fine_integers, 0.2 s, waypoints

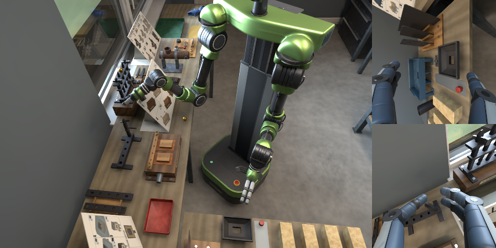R 575 -399 299, 41 -64 -65, -91 -37 -20, 25, tips 0 -22 145, 12 20 146, -12 20 146. L 470 359 93, 78 28 -56, -50 -27 -83, 126, tips 0 75 145, 12 -74 147, -12 -74 147. Base. Camera 942 551 1214, -40 -50 -77, -73 68 -6
57506,-39877,29910,20985,-15459,11202,2476,0,-2150,14527,1151,2028,14647,-1152,2043,14640,46955,35872,9342,-19036,12255,-7349,12610,0,7518,14543,1151,-7405,14655,-1152,-7404,14655,0,0,0

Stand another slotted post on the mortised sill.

52721,-45924,30641,19915,-17553,10929,2456,0,-2136,14522,1151,2041,14643,-1151,1988,14633,46934,35855,9363,-19038,12251,-7344,12610,0,7519,14542,1152,-7410,14652,-1151,-7410,14652,0,-9,3
